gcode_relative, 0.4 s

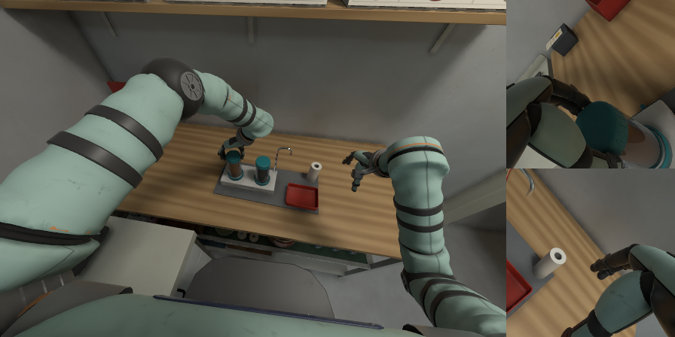R 414 -251 254, 0 0 -100, 100 0 0, 81, tips 13 -10 103, 18 89 104, 3 90 105. L 522 133 169, 0 0 -100, 4 -100 0, 55, tips 13 -6 105, 17 -74 105, 3 -72 105. Base. Head 6 50. Camera 89 6 667, 61 7 -79, 10 -99 -1

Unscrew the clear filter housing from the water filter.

T1 G91 G1 X-0.2 Y-0.2 Z0.0
T2 G91 G1 X-0.7 Y0.8 Z0.3 A-0.1 B0.2 C-43.3 S68.6
T2 M100 (thumb) 0.2 6.0 0.1
T2 M100 (index) 0.0 -5.2 0.0
T2 M100 (middle) 1.0 -7.5 0.1
